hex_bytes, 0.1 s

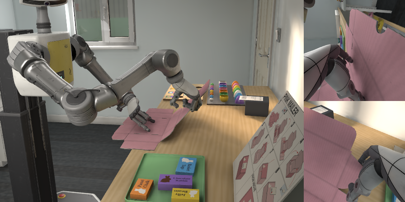R 118 373 1176, -18 92 36, 96 23 -12, 29, tips 15 20 122, 16 84 124, 7 47 80, -11 43 71. L -25 496 1324, 77 62 -15, 16 4 99, 67, tips 9 6 133, 16 -108 136, 7 -47 80, -11 -44 71. Base. Camera 1347, -1 28 96, 100 3 0

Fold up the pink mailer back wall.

81C7147D07D28A5779BB68008008008008008008008008008008008008008008008008008007ED800800800800800800800800800800800800800800800
